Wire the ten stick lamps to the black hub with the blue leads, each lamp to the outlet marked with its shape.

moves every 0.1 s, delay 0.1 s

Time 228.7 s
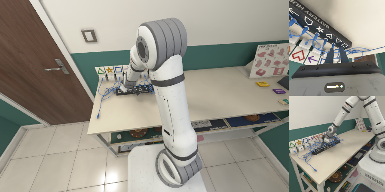C549 R463647394471584546447526419019e511527314

R466496466496468490500
R466498466496467490500
R467499466496467490500
R467500467497467492500
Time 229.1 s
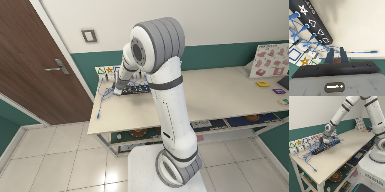C549 R451646382467590530486526405019e509527312

R468500467497467492500
R469501468497467493500
R469502469497466493500
R471503470497466494500
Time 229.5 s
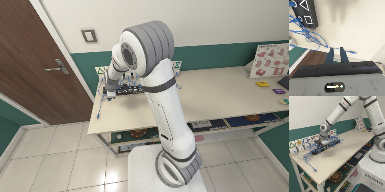C549 R438647369468594510533521408019e503528311

R472504470496466494500
R474504472496466495500
R475506474496466495500
R477508477495465496500
